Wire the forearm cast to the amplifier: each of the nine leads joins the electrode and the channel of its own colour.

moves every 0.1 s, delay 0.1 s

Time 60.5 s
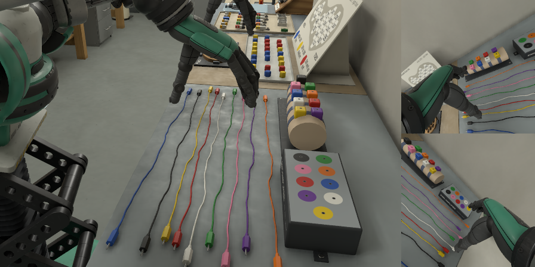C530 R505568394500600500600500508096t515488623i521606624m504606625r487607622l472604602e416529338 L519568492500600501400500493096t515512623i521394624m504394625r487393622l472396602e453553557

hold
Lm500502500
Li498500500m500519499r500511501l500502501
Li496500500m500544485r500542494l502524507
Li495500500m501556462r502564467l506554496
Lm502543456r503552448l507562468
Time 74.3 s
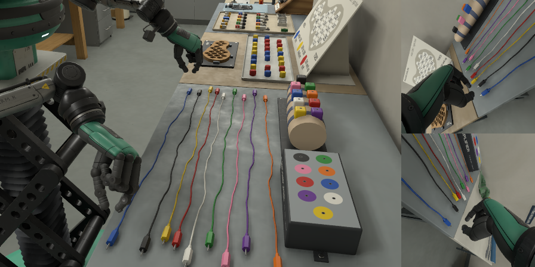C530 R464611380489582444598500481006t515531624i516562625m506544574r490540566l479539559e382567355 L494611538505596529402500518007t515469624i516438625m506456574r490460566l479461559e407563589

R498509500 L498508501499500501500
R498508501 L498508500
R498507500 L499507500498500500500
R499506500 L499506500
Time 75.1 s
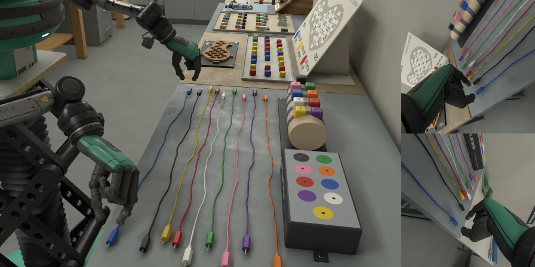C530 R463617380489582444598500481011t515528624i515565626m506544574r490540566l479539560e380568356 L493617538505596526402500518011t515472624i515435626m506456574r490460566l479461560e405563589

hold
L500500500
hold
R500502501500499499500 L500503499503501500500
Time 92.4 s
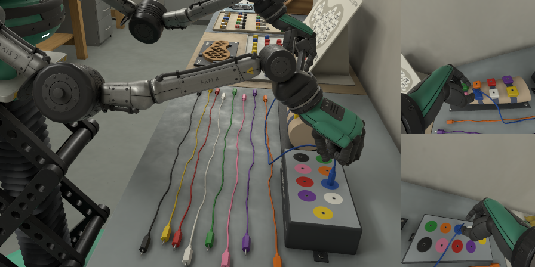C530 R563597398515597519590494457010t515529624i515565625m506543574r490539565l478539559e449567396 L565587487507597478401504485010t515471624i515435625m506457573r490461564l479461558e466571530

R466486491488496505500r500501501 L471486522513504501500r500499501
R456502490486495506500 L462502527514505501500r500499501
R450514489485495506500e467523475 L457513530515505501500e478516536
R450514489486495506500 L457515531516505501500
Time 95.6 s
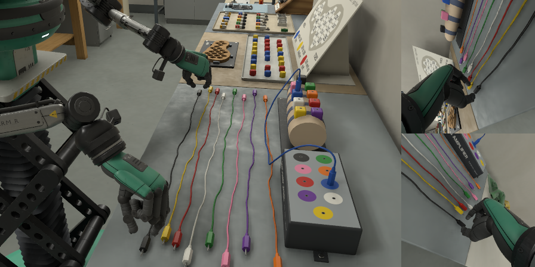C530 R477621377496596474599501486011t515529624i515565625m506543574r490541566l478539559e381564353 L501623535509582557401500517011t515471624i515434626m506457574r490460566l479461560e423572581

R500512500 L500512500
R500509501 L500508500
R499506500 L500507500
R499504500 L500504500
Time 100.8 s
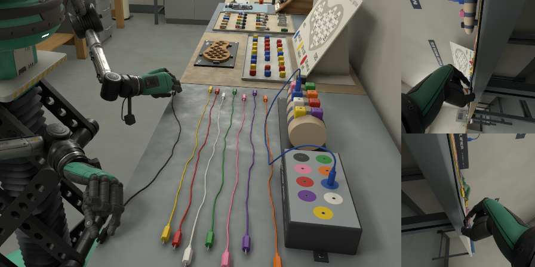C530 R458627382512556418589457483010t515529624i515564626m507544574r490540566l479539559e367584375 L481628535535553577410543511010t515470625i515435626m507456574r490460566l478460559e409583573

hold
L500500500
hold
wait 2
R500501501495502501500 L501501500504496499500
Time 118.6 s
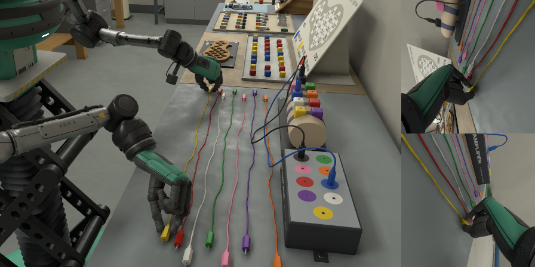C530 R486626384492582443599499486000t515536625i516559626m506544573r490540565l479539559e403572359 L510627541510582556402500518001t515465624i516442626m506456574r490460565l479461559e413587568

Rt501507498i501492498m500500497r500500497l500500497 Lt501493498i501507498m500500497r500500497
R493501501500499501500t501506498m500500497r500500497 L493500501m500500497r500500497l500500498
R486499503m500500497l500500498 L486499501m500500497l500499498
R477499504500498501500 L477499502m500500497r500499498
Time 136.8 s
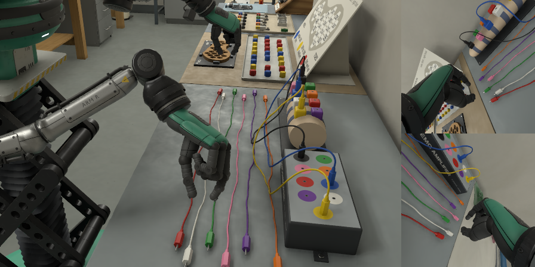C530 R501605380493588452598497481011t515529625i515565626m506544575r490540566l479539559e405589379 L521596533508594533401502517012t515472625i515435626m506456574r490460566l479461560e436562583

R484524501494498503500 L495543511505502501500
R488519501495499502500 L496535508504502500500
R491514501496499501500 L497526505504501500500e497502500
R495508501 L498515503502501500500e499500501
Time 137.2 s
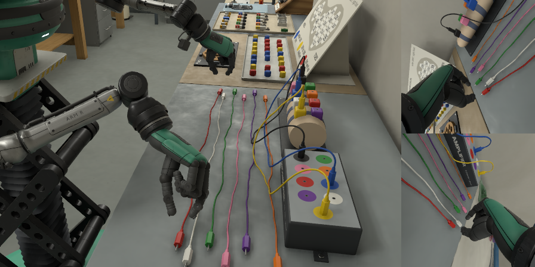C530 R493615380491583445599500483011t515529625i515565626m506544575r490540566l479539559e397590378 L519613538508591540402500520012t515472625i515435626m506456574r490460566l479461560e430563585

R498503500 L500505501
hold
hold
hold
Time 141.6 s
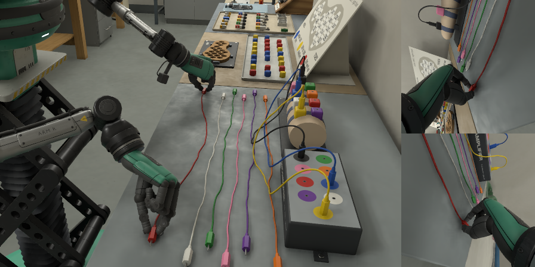C530 R479626383493582443599500488001t515535625i517557626m507544567r490541560l479540554e384588375 L503627541513582556402500522000t515464624i516443625m506456567r490459560l479459554e425566585

R461501508500497501500 L459500504500498500500m500500499l500500499
R466501507500498501500i501491497 L465500503501498501500r500499499
R472501506500498501500e480485490 L471501503501498501500t501493498i501507498
R479501504 L479501502l500500501
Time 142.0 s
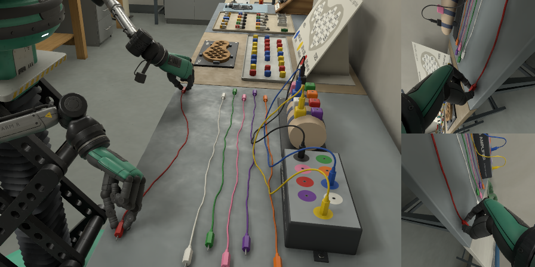C530 R464626386495582443600500491001t515535624i516557626m507544567r490541560l479541554e371582371 L488627543512582556402500520000t515464624i516443625m506456566r490458559l478459553e419558590

R485502503t501506498i501493498 L485502502t501495499i501505499l500500501
R492502501500500500500t500502499i500498499 L492502500t500498500i500502500
Rt500499500i500501500 Lt500501500i500500499l500500499
R499502500t500498500 L499502500t500502500i500500499
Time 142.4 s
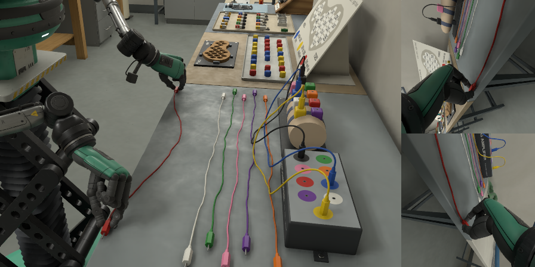C530 R459626387496582443600500492001t515535624i516558626m507544567r490541560l479541554e367579369 L483627543511582556402501519000t515463624i516441626m506456566r490458559l478459554e418555592

Rt500498500i500501500 Lt500503500i500499499
Rt500497500i500502500 Lt501503500i500498500
Rt500495500i500507499m500500501r500500501l500500501 Lt500506500i499495500m500500501r500501501l501500501
Ri499508499m500499503r500500502l500499502 Li499495500m500501505r500500503l501501504
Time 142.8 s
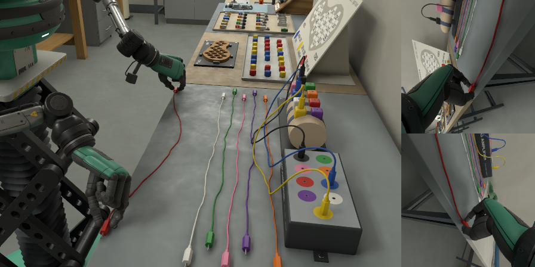C530 R459626387496582443600500492005t515532624i516559626m507544567r490541560l479541554e366578369 L482627543511582557402500519004t515467624i516439625m506456566r490458558l478459553e418555592

Rt500498500m500499505l500498503 Lt500503500i499495500r500499504l500501503
Ri499506500m500500505r500500502l500499504 Li499496500m500500505r500500504l500500503
R501500500499500500500m500499503r500500502l500499503 L500500500500499499500i500498500m500500502l500500502
R500501500495502496500m500500502 L499501499503498494500m500500502r500500502
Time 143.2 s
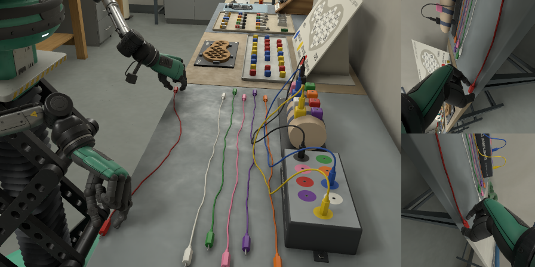C530 R459627387495582443600500492011t515529624i515566625m507543572r490541562l479539558e366578369 L482627543511582557402500519010t515470624i515434625m506457571r490458563l478460556e418555592

R499502501491504490500i500501500m500500502r500500502l500500501 L498502498507496488500i500501500m500500502r500500502l500500502e495521492
R498502502488505487500i500498500 L498502497509496485500i500502500m500500502
R498502502487505487500i500497500r500500502 L498502496509496484500r500501501l500500501
R499502501487505487500 L497502496508495484500r500501501
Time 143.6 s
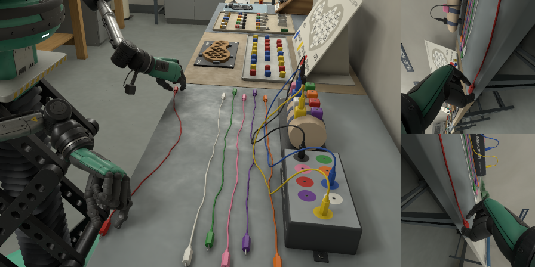C530 R459627387502574433598486488011t515529624i515567625m507543574r490541565l478539559e365581372 L482628542521574564402514515010t515470624i515435625m507457574r490458565l478460558e416562589

R499503501488505487500i500498500r500499501 L497503496508495484500
R499502502488505487500 L498503496509496484500r500501501l501501501
R499502502487505487500 L499503496509496484500
R500502501487505487500 L498503496509495484500
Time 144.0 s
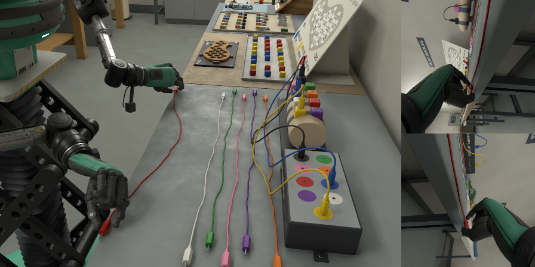C530 R459627387509561421593467485010t515529624i515565625m507543574r490540566l478539559e364585378 L482628541532560573407534512010t515470624i515435625m507457574r490460566l478460559e413573582

R500503501488505488500 L498503497508496485500
R500502501492503492500 L499502497505498490500
L500500499502499496500
hold
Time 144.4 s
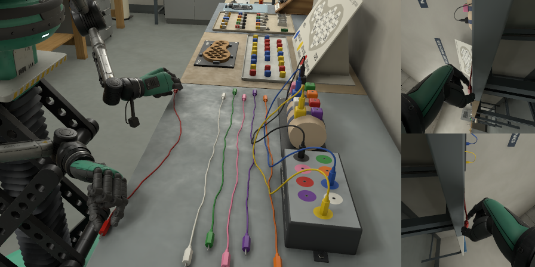C530 R459628388512548413586452485010t515529624i515565625m507543574r490540566l478539559e366589384 L481629540538548580414549512010t515470624i515435625m507457574r490460566l479461560e411580576

hold
hold
R500500500496503501500 L501500499505496500500e497509490
R501501501491505501500 L502501498509493500500e493518480
R501502501488507502500 L502502497512491500500e491522474
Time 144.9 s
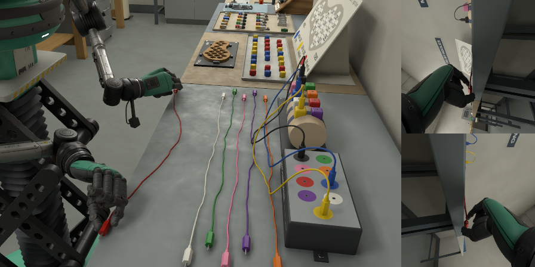C530 R458628387511546412586452485010t515529624i515565625m507543574r490540566l478539559e367589385 L481628540536546581413549511010t515470624i515435625m507457574r490460566l479461560e411581574

R501502501488507502500 L501502498512491499500e491520473
R502501501489507502500 L501502499512490499500e492518472
R501501501489506502500 L501502499511491499500e493516473
R501501500491505501500 L501502499509493500500
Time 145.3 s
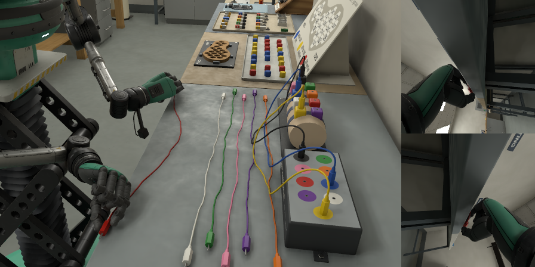C530 R459628388502533406586452485010t515529624i515565625m507543574r490540566l478539559e372594391 L482628539527533590413548508010t515470624i515435625m507457574r490460566l479461560e408590564

R500501500494503501500 L500501499506496500500e495508486
hold
hold
hold
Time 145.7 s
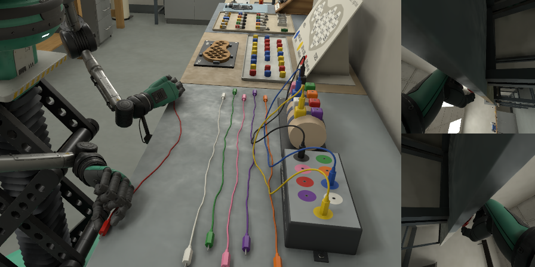C530 R459628388496523403586452485010t515529624i515565625m507543574r490540566l478539559e374595394 L482629539519523596412548506010t515470624i515435625m507457574r490460566l479461560e406593557

Rt500502500i500499500 Lt500498500i500503500
Rt500504500i500497500 Lt500496500i500505500
Lt500496500
Rt500504500i500497500 Lt500496500i501505500
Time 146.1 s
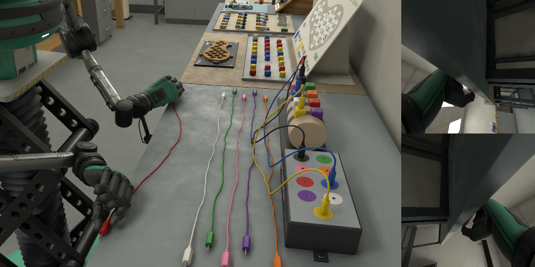C530 R459628388496523403586452485008t515531624i515564625m507543574r490540566l478539559e374595394 L482629539519523596412548506007t515469624i515438626m507457574r490460566l479461560e406593557

Rt500504500i500496500 Lt500496500
Rt500504500 Lt500496500i500501500
Rt500504500i500496500 Lt500496499i500506498
Rt500501500i500499500 Lt501486495i502516494m500500498r500500497l500500498
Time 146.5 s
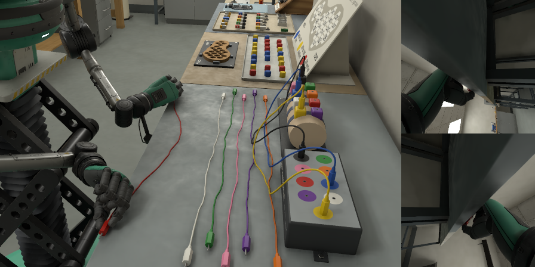C530 R459628388496523403586452485002t515535624i515560625m507543574r490540566l478539559e374595394 L482629539519523595413548506002t515465625i516440626m507457574r490460566l479461560e406593557

Rt501511496i502489496m500500498r500500499l501500499 Lt503477490i505525489m500500497
Rt503522491i504478491m500500497r500500497l501500497 Lt503474489i505526488m500500497r500500497l501500497
Rt504529486i506472486m500500497 Lt503477491i504523490m500500497r500500497l501499497
Rm500500497r500500497 Lt502486495i503515494m500500497r500500497
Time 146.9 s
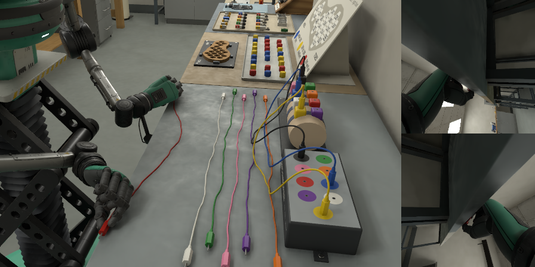C530 R459628388496523403586452485000t515537624i516559625m507543573r491540565l479539558e374595394 L482629539519523596413548506000t515464624i516443625m507457571r490460564l479461557e406593557

Ri506472486m500500497r500500497l501500498 Lt502487495i502513495m500500497r500500497l500500498
Rm500500497l501501498 Lt503485494i501517493m500500497r500500497l500500498
Rm500500497r500500497l500501498 Lt503487496i501514495m500500497l500500498
Rm500500497r499500497l500500498 Lm500500497r500499497l500499498
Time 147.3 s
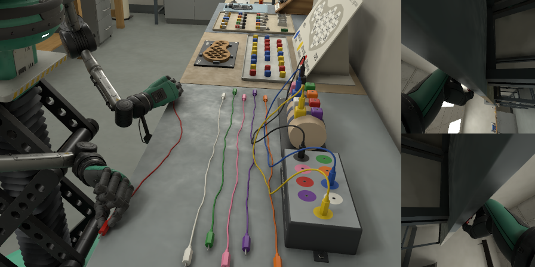C530 R459628388496523403586452485000t515538623i516558625m507544569r491540561l480539555e374595394 L482629539519523595413548506000t514464624i516443625m507456568r490460560l479460554e406593557

R500495501504500499500 L500495499496500501500m500500497l500499498e493499501
R500486503512499499500m500500497r500501498l500501498 L499486498488502502500m500500497e481497503
R502477505518497498500 L500476494482503503500m500499498r499499499e472496503
R507473508521497498500 L503468490480504503500i502513495l500499499e478496503
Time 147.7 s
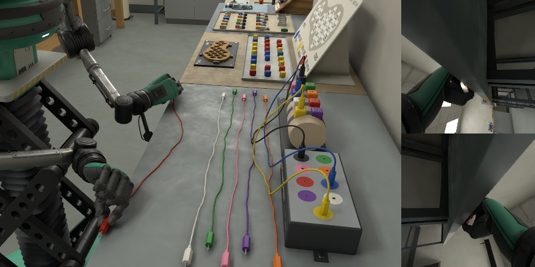C530 R459626388497530405586452482000t515538623i516558625m507544566r490540558l479540553e373595393 L482627539519529594412547503000t515465624i516443625m507456564r490459557l478459552e403593558

R512472510521497498500m500501498r499501499l500501499 L508463486480503503500t503485495i503515495m500499499r500499499
R517471511521497498500 L512460483479504503500r500499499
R520471512520497498500 L514460481479504504500t502486495i502513495
R520471511520497498500r500501499e511505506 L515460480480504503500t502486495r500499499
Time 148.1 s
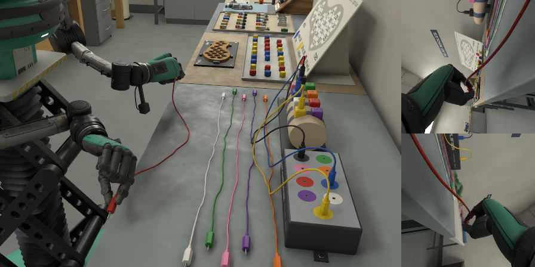C530 R463616392502556417586457473000t515538623i516558625m507545564r490541557l478541552e370593391 L484614533521556580410542494001t515465624i517443626m507455563r490458556l478458551e397592558

R522472511520497498500e516507508 L516461480480504503500
R524473510521497498500e520508511 L517464479480504503500
R528475509521497498500 L520467476479503504500
R531477508521497498500 L524470472479503504500
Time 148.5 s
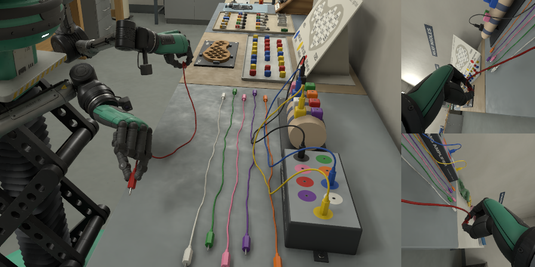C530 R471607397506574433586462465000t515538623i516558625m507545563r490542556l478542551e376596395 L490601526522574563408536489000t515464624i516443625m507455563r490457556l478458551e402596552

R535480507521498498500 L528473468479504503500e540508461
R537482506520498498500e540506515 L532476463480504503500e546503464
R540484506520497498500e544501503 L536480461481504503500e546498461
R541486505519497498500e544496497 L538484459481503503500e545493466
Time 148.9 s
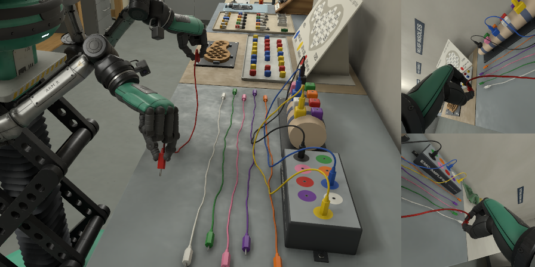C530 R484599401510590458586472459000t515538623i516558625m507545563r490542556l478542551e389600402 L500590513520590538405528484000t515464624i516443625m507455563r490457556l478458551e417599537

R542488503519497498500e544493491 L538488458481503503500t503483494i503516494e546487480
R543489503519498498500e542489486 L538489458481503503500t503480493i503519492e548482493
R544489502519498498500e539487488 L538490459481503503500t503478491i504522490e546479499
R543490503519498498500e536486489 L539490459481503503500t504475489i505525488e541477500
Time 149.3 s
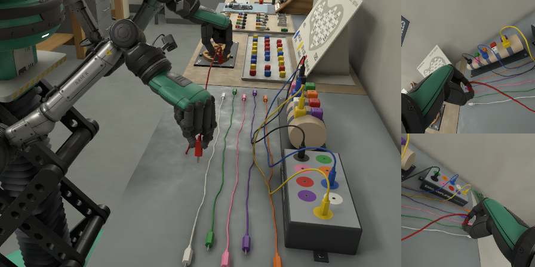C530 R500594404513598483588481456000t515538623i516558625m507545563r490542556l478542551e407597399 L515584495516598513403518482000t515464624i516443625m507455563r490457556l478458551e437595527

R542493503518497498500e531486493 L537493463482503502500t504472487i505527486e535478502
R541496503516498498500e528487496 L534495468483502502500t504471486i505529485e529480504
R537498503514499498500e524487495 L530499476485502502500t504472487e522483506
R531500504511499498500e519489495 L525501483488502502500i505529485e516486507
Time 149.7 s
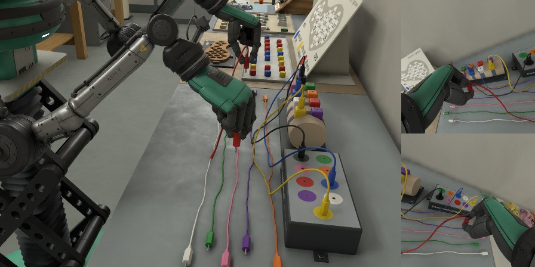C530 R520590406515598511589492455000t515538623i516558625m507545563r490542556l478542551e421591396 L531580477511598486402509483000t515463624i517443625m507455563r490457556l478458551e452585527

R521502503508499498500e512493497 L517502491492501501500e510491506
R510502501 L508502497e504496504
L502502500t505475489i505526488
Lt503483494i503518493r499499499
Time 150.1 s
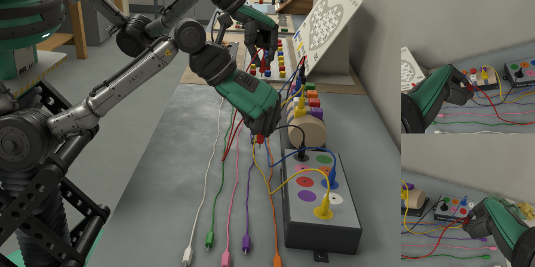C530 R529591408516596523590496456000t515538623i516558625m507545563r490542556l478542551e427588395 L539581471508596474401504484000t515463624i516443625m507455563r490457556l478458551e457581529

Lt503488496i502513495
L500500501499500500500r500499500
hold
hold
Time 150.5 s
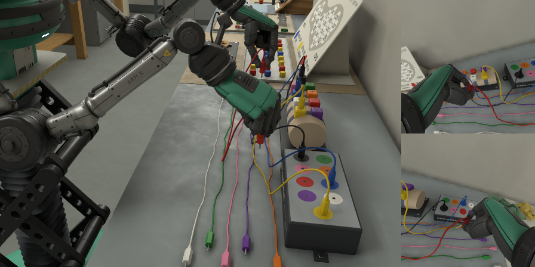C530 R529590408516596523590495456000t515538623i516558625m507545563r490542556l478542551e426588395 L539581472509596474401505484000t516464624i516443625m507455563r490457555l478458551e456581529

hold
hold
R504499498 L509499497e508492502
R508498496 L519499494e515485502
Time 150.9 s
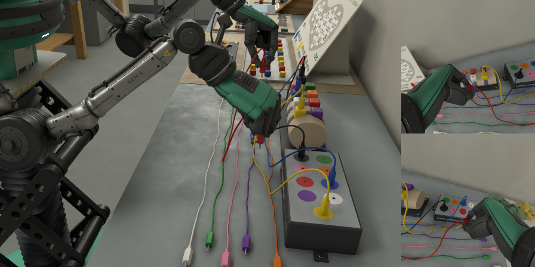C530 R529590408516596523590495456000t515538623i516558625m507545563r490542556l478542551e426588395 L539581472509596473401505484000t516464624i516443625m507455563r490456556l478458551e456581529

R512496494500500501500 L530497491e521478498
R515497492 L535498489500499500500t502484494i503517494e523475496
R518498491 L539499490499499499500t502481492i504519492e522473494
R520501491 L538503494t502478491i504522490e519474496
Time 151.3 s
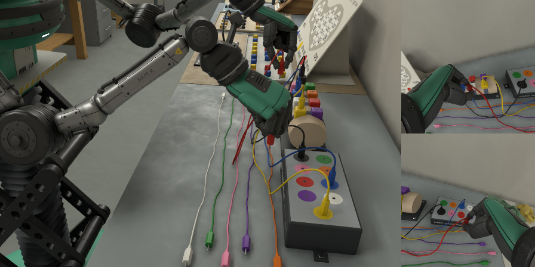C530 R534589405515596523590496456000t515538623i516558625m507545563r490542556l478542551e430586395 L551580468508596474401504484000t516464624i516443626m507455563r490456556l478458551e464574529

R523503491 L534508500t503475490i504525488e514479496
R525507491 L530514506t504473488i501528485
R526510491e514487496 L526518509t507472487i504529485
R524512492500501499500e512486492 L523519510
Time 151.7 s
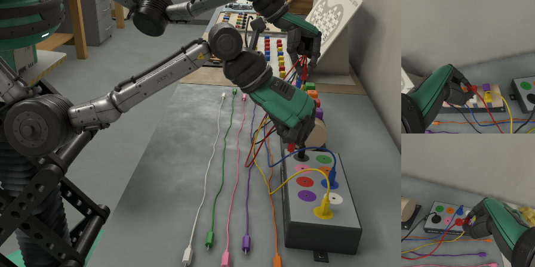C530 R544592402515596523590496456000t515538623i516558625m507545563r490542556l478542551e436581395 L564585469509596473401504483000t514464624i516443625m507455563r490456556l478458551e470565527

R517515493e507491494 L518517508
R510518496e502498499 L512512506
R503520498 L507509504
R500518500 L505507503t503478491i504522490
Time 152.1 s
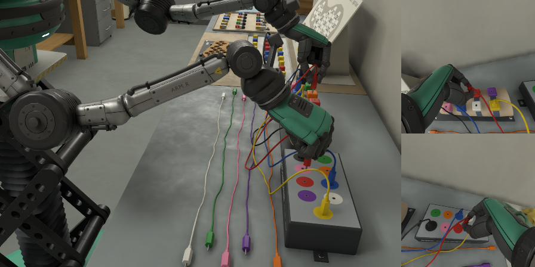C530 R550598399516596523589496455000t515538623i516558625m507545563r490542556l478542551e439577393 L571591472509596473401505483000t516464624i516443625m507455563r490456556l478458551e471563525

R499511500 L503504502t502486495i502514495
R500505500 Lt502487495i502513495
Lt502487496
hold
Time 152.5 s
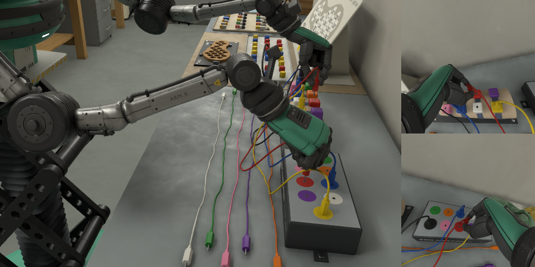C530 R550602399516596523589496455000t515538623i516558625m507545563r490542556l478542551e438579394 L572592472509596473402505483000t516464624i516443626m507455563r490456556l478458551e471563525

hold
hold
hold
R500501503 L501502496
R501503506 L502504494
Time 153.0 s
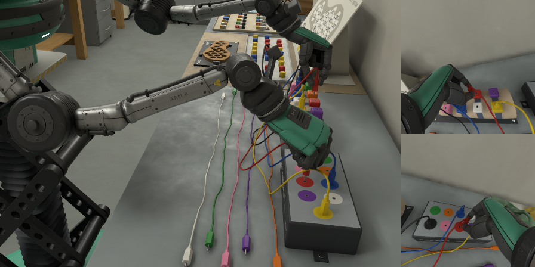C530 R550602399516596523589496455000t515538623i516558625m507545563r490542556l478542551e438579394 L572592472509596473402505483001t516465624i516443625m507455563r490456556l478458551e471563525

R501506506500499501500 L501506494501500500500
R501507503 L501507498
R500507501 L500508499
R500507500 L500508500
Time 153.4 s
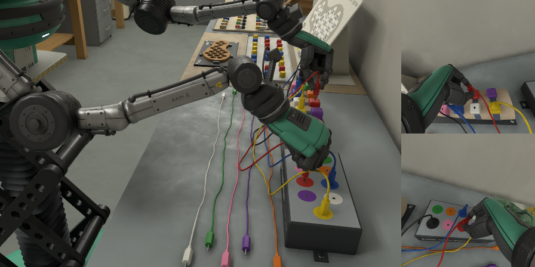C530 R551604401515596523590496456000t515538623i516558625m507545563r490542556l478542551e439579395 L573595471509596474402505483001t516465624i516443625m507455563r490456556l478458551e471563523

R500505500
R500504500 Lt502483494i503516494
Lt502480492i504519492
Lt502477491i504522491
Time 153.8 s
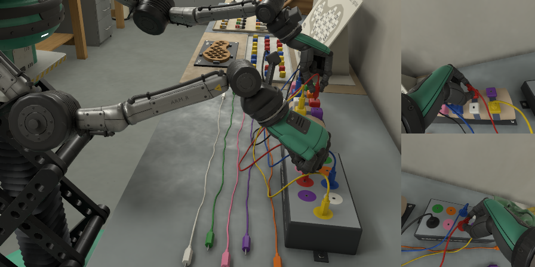C530 R551606401516596523590496456000t515538623i516559625m507545563r490542556l478542551e438579395 L573596470510596474402505483001t516465624i516443625m507455563r490456556l478458551e471563522

Lt503475489i503525488
Lt504474488i501528486
Lt505472487i504530484
Li506529485
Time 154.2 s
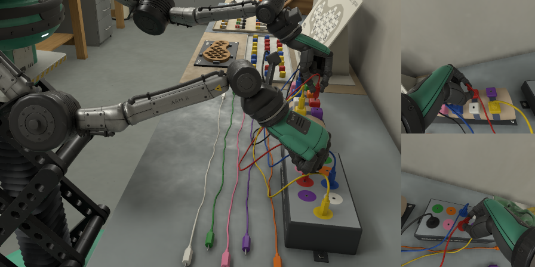C530 R551606401516596523590496456000t515538623i516559625m507545563r490542556l478542551e438579395 L573596470510596474402505483000t515463624i516443626m507455563r490456556l478458551e471563522

hold
R499506500t505534482i507466481r500501499 L500505501t505466482i507535479
R499511500t505536481i508464480 L500510501t506465481i508536478
R499514499i508464479 L499513502i508537478
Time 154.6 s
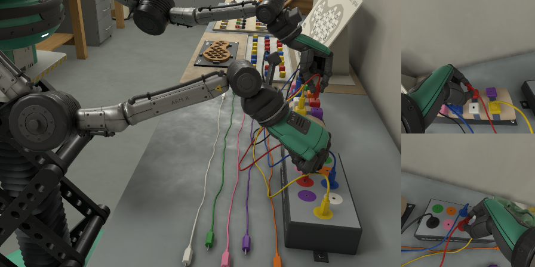C530 R551606401516596523590496456000t515538623i516558625m507545563r490542556l478542551e438579395 L573596470510596474402505483000t516463624i516443625m507455563r490456556l478458551e471563522

R498515499t505536480 L499515502
R499517499 L500518502t505465481
R499519500 L500520501
R500518499 L501518501
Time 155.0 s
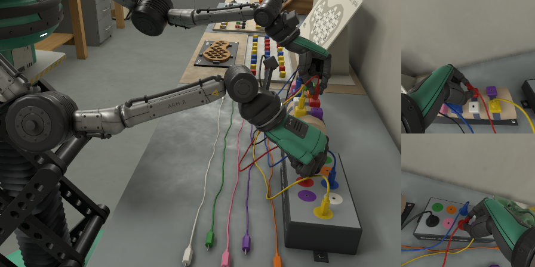C530 R550608401517596523590495456000t515539623i516559625m507545563r490543556l478542551e437580395 L572598471511596473402507484000t518462623i516443625m507455563r490456556l478458551e470564523

R499516499
L501516502501499503500
hold
hold
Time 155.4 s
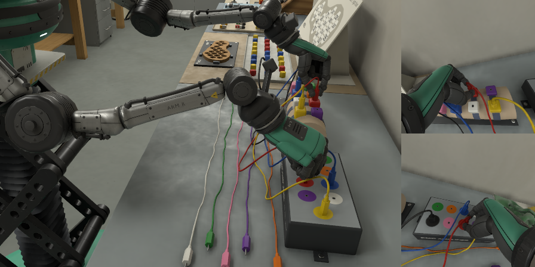C530 R550608401518596523590494456000t516539623i516559625m507545563r490543556l478542551e437580395 L572599471511596473402507484000t518462623i516443625m507455563r490456556l478458551e470564523

R500508499 L501508501
R500501500t505534481 L500501500t501473487i505529485
R500500500t503525488i505471486m499500502r500499502l500500501 L501500500t500490497i502511497
R499500500t501507497i502490496m500497504r500498506l501498503 L500500500t501500500i500499500
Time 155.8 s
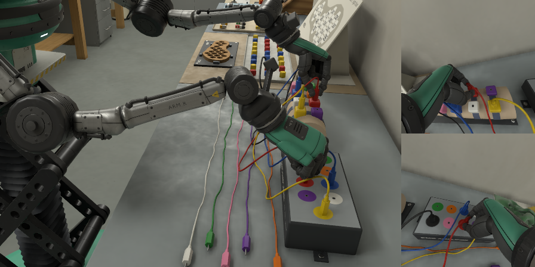C530 R551608401516596523590495456000t515539623i516559625m507545563r490543556l478542551e437580395 L572599471510596474402506483000t518463623i516443625m507455563r490456556l478458551e470564523

Rt499493501i499503500m499499509l501498507 Lt500501500i499498500
Rt499491501i498505500r500499508 Lt500501499i499498499
Rt499490501i498505500m500501506 Lt500502499i499499499
Rt500494501r500499503l500500502 Lt500504500i500496500m500500502r500501501l500501501
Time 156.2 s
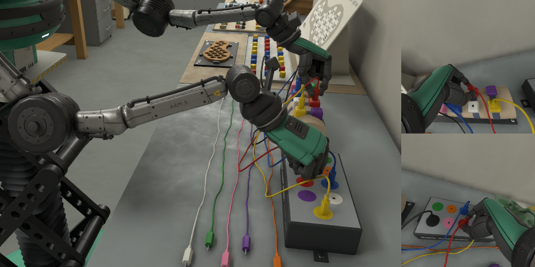C530 R550608401515596523590496456001t515536623i516561625m506543569r490541561l479539556e437580395 L572599471509596474402505483002t518465624i516440626m507455563r490456556l478458551e470564522

Rt501498500i500501500m500500502r500500501 Lt498505501i499496500r500501502
R500498500t501501500i500499500r500500501 L500498500m500501507r500501505l501502505
R500492499499500500500l500500501 L500490501501501500500t498502501m500501504r500503505l501501503
R500483499t500501500 L500479501t498501500m499501507r500502506l501501506
